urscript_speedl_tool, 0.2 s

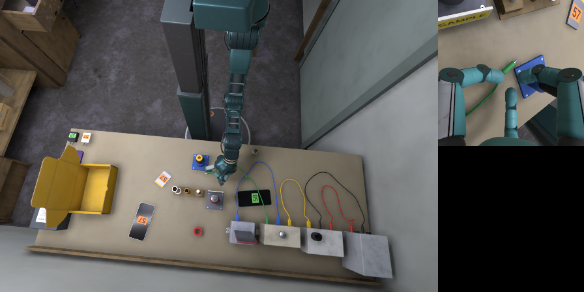R -16 1031 197, -52 85 -8, -55 -26 79, 24, tips 0 -20 137, 17 10 136, -17 10 136. Base. Camera 1072, 1 95 30, 100 -1 0

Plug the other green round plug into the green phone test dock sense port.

speedl(in_tool([0.002, 0.003, 0.046, 0.00, 0.00, 0.00]), a=5)
rq_move(215)
set_thumb([0.000, 0.000, 0.000])
set_index([0.000, 0.000, 0.000])
set_middle([0.000, 0.000, 0.000])
set_base([0.000, 0.000, 0.00])
